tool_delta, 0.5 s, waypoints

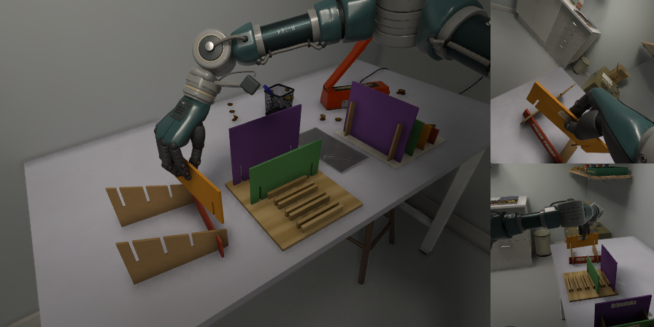R -123 370 463, -2 100 -3, -67 -3 -74, 0, tips 15 38 125, 21 54 126, 5 53 125, -12 49 122, -28 50 109. Base. Camera 544, -2 61 79, 100 4 0

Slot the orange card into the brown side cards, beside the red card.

R474526520499499522501t501514495i500490497m500499499r500497498l500500500 B500500500
